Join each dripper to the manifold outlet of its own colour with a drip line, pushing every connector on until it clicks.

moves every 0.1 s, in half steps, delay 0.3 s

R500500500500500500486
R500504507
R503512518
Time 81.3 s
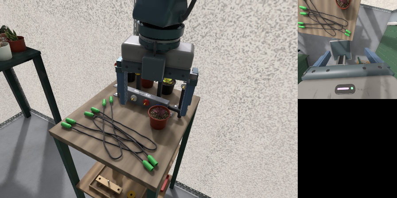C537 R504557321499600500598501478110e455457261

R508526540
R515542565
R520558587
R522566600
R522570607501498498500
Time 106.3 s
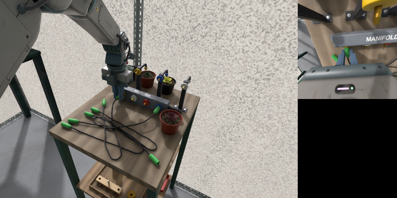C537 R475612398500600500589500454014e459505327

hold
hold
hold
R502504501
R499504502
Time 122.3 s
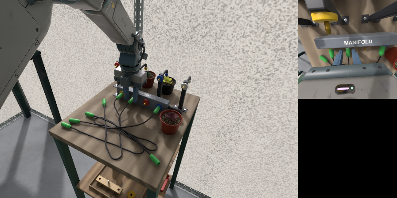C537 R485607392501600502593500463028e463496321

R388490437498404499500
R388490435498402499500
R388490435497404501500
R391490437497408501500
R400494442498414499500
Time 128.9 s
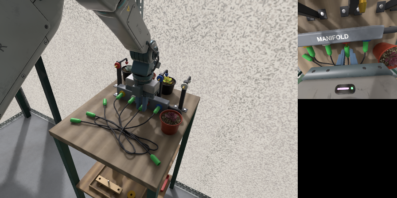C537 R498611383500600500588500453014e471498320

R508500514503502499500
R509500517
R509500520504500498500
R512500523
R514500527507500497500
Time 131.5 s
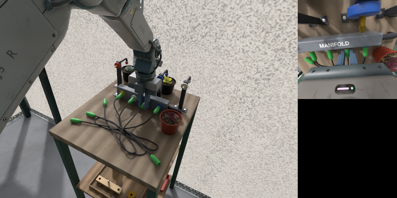C537 R500612386499600499588500453014e472501322

hold
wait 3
R499486495497502501500
R498472487497506501500
R501462475499520502500
R505464461502538501500
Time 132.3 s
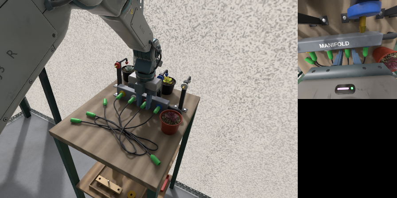C537 R500611386499600498588500453028e471500321

R510474441500562500500
R510486425500580500500
R513492412500590500500
R515494409500594500500
R516492407500596500500
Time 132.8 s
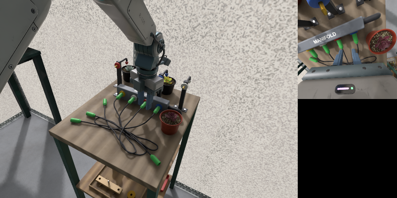C537 R501604374498600499562500422028e468490315

R515494409500598500500
R515494409500596500500
R515494409500596500500
R516492412500592500500
R515494418498586499500
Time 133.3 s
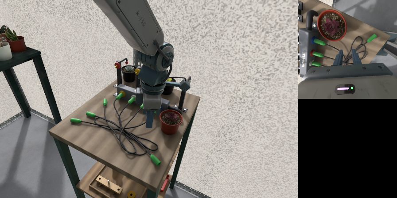C537 R505602351498600501483500401028e464480307

R513504433498570499500
R507516453500550500500
R504528474500526500500
R502532489500510500500
R501524498
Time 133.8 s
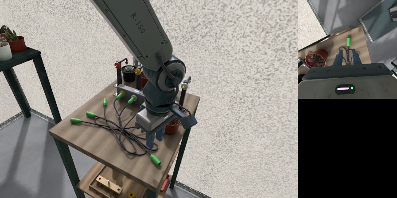C537 R509602332499600501425500434028e461476302

hold
hold
hold
hold
hold
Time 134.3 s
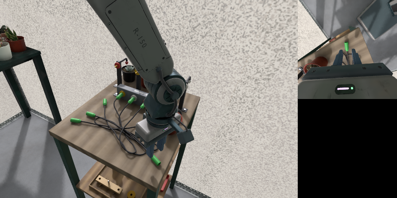C537 R509607331499600501422500437028e463478304

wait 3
R502514501498500499496
R502530501
R501544503497500501500
R502548501497500501500
R502540501
R500528500
R500514500
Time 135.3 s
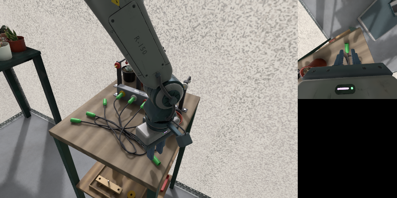C537 R509613331499600500422499437024e466483308

hold
R500500500
R500500500500500500476
hold
hold
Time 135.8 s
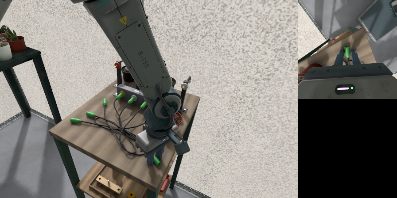C537 R509618331500600499422499437024e468485310

hold
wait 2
R499484502500498500500
R500466507500492500500
R498442522500478500500
R497430540500458500500
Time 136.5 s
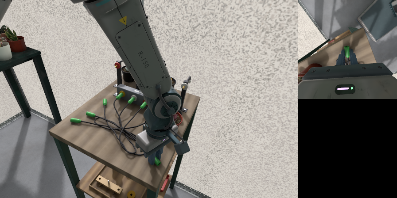C537 R509618332500600499423499437014e468485310

R497434563500436500500
R496450580498418499500
R496464591498408499500
R496468596500404500500
R497468594500404500500
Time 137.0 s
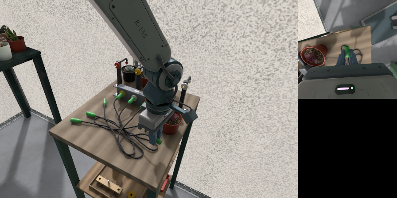C537 R509603343500600499456499410014e463479306

R497468594500404500500
R494468595500404500500
R495468593502404501500
R497468590502406501500
R499472583501414498500
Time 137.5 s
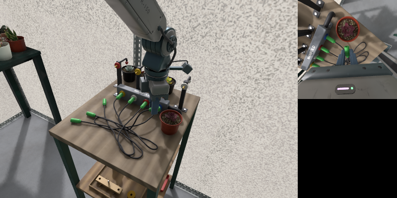C537 R507595367501600499538499407014e466484310

R502484574501434498500
R507496562500454500500
R512506547500474500500
R513510533
R507508516
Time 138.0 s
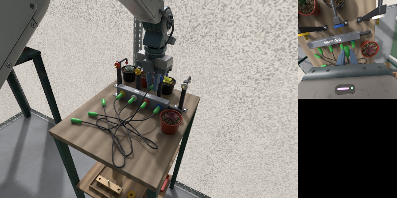C537 R507589387501600500587499450014e472493316

hold
R500500500
hold
hold
hold
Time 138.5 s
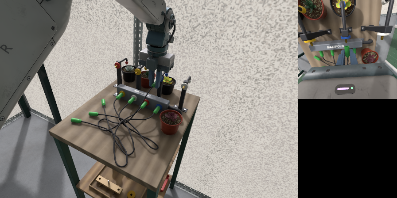C537 R509591392501600500589499454014e474497318

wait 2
R502500501
R502500504502498501500
R505500508
R505500510
R505500510
R505500510
R505500510
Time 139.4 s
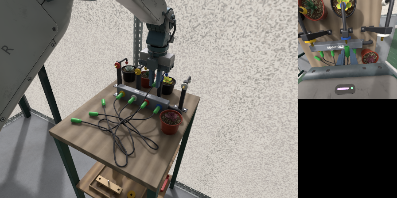C537 R510591393500600501589500455014e474498319

R507498511
R507500511
R507500511
R506500513
R509500517
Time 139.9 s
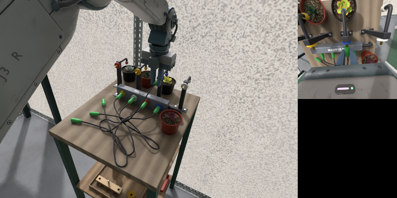C537 R511591395500600501589500455014e475501321

R510500518504500498500
R513500522
R514500527507500497500
R515500530508500495500
R517500534
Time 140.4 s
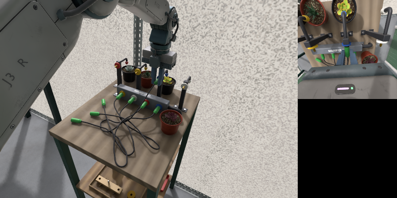C537 R511591396500600500589500455014e476504322

R517500534509500496500
R502504504500500500500
hold
hold
hold
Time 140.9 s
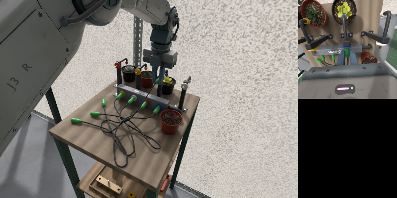C537 R512591398500600500589500455014e477506323

hold
hold
R500504500
R498504496500500500500
hold
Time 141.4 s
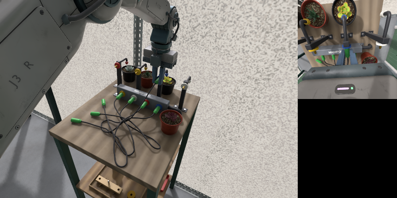C537 R512591398500600499589500455014e476505323

R497504493
R497504493497500501500
hold
hold
hold
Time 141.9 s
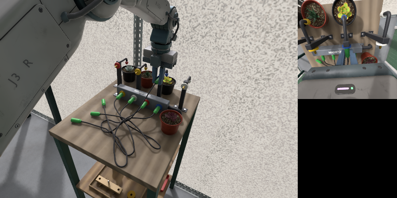C537 R512591398500600500589500455014e476504322

R500498500500500500500
hold
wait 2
R498500499500500500514
hold
hold
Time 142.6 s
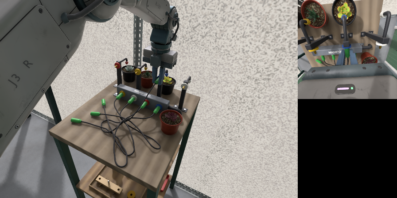C537 R512591398500600500589500455014e476505322

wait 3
R498486496497498501500
R491472492497494501500
R475464487500478500500
R453468481500460500500
R427478474500436500500
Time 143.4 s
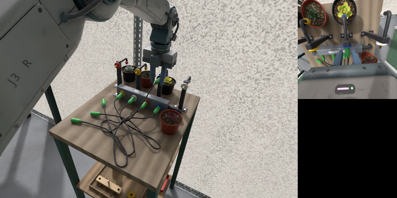C537 R512589397500600499589499455028e476503322

R405492471500416500500
R395498465498404499500
R392500463498402499500
R391500464500402500500
R391500464499400502500
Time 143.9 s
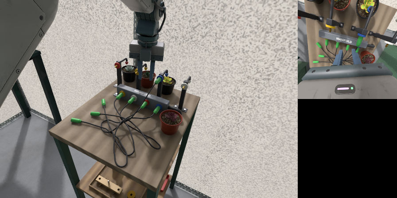C537 R495584391500600499600500504028e469489314

R391506464497402501500
R395516465498406499500
R411540470500420500500
R432564478500436500500
R459586487499462502500
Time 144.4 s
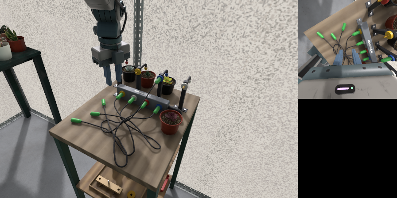C537 R468585382501600499562500579028e463480307

R478592494499482502500
R495572497
R500546500
R502520501
hold
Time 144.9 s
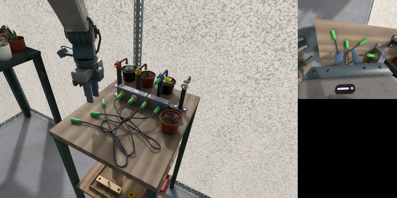C537 R455603377501600499526500597028e462486313

hold
hold
R500500500
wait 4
R501512498497498489496
R501526498495496478500
R500542500493496473500
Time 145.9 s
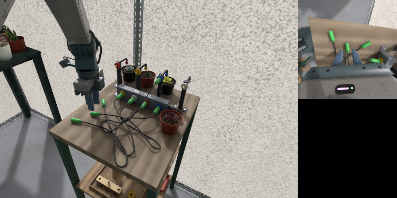C537 R455607377501600500526500597028e462487314

R504548500494498475500
R507540497496500484500
R505528496
R503514499
hold
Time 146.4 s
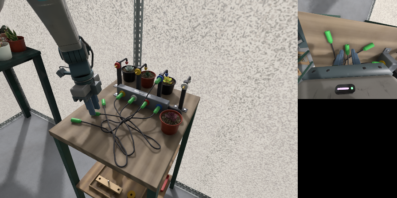C537 R456615377518598495524500597024e451493321

hold
R500500500502500501476
hold
R500500500500500500500
hold
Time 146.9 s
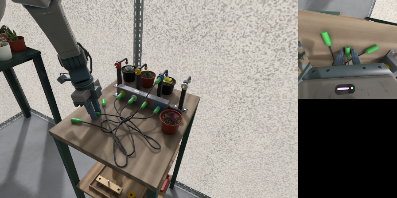C537 R456618377520598495524500597024e451494322

hold
hold
R500488500
R502470501
R503442499500502500500
R510424499499506502500
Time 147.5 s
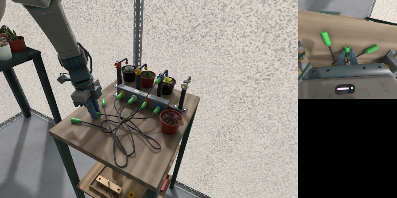C537 R456618377520598495524500597014e451494321

R532416498501520503500
R556424496502540504500
R587440494503562507500
R611456494505578508500
R627466495506588509500
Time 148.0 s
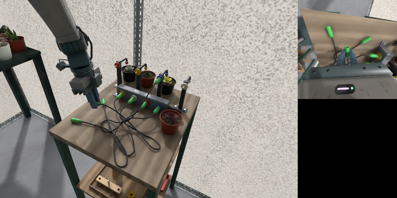C537 R460602377518598494533500594014e455485314

R629468496508592507500
R629468496509592505500
R629468496510590503500
R630466497511590502500
R629468499511590502500
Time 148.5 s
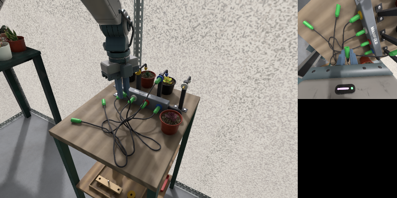C537 R489591376506599491587500549013e468485310

R621474501510584499500
R610488503508574498500
R583512513507552497500
R558536521503532499500
R532542521501514498500
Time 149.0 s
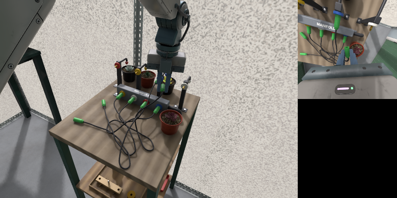C537 R520584376499600498597500474013e479490309

R515534518
R504518509
hold
hold
hold
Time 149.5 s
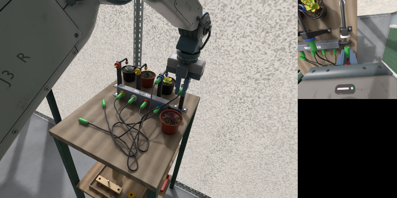C537 R531591380500600500589500455014e484499314

hold
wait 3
R502500501500502500500
R502500504
R503500507499502502500
R504498509
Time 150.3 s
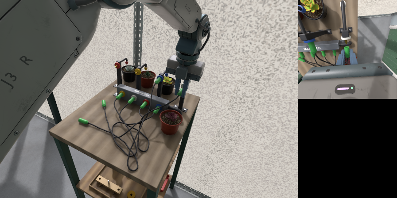C537 R531591381500600500589500455014e484499314

R505498510
R505500510
R505500510
R507500511
R507498511501500498500
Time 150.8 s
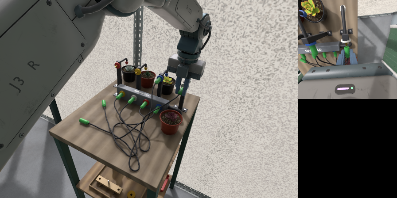C537 R532591383500600499589500454014e485502316

R505500510
R504500512503500499500
R507500516
R509500517504500498500
R512500519
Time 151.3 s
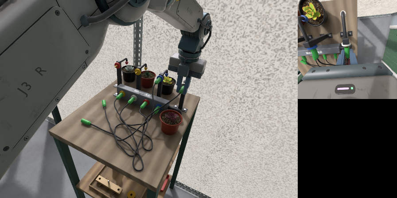C537 R534591385500600499589500454013e486504317

R513500522
R515500525507500497500
R516500528
R516500528508500495500
R516500531
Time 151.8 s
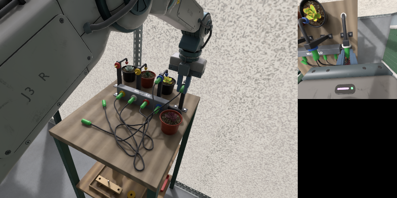C537 R534591386499600499589500454013e487507318

R504504505500500500500
hold
hold
hold
R503504507
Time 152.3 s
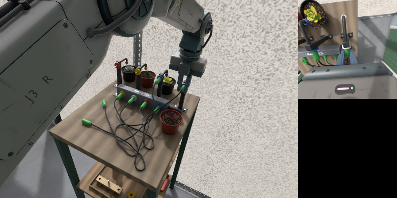C537 R534591386499600499589500454014e487507318

hold
hold
R502506504500500500500
R500506500
R499506497
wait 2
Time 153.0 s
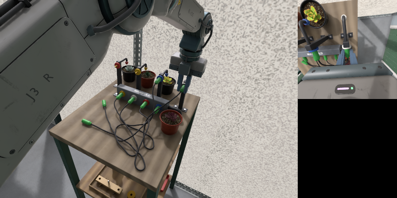C537 R534591386499600499589500454013e487507318

R500500500500500500500
hold
hold
hold
R500500500500500500515
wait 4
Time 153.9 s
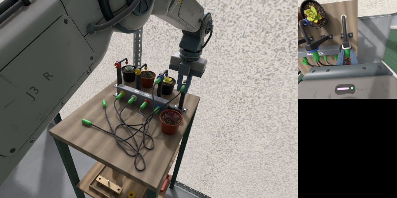C537 R534591386499600499589500454028e487506318

hold
R497484498
R489470498499498502500
R465464500499490502500
R436470506500482500500
R402480511501472498500
R378492513500464500500
R365500514498460499500
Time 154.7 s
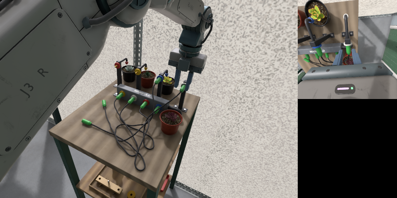C537 R530586386498600499591501458028e483501317

R362500515500460500500
R362498515500460500500
R363500513500460500500
R362504515500460500500
R363510513502462501500
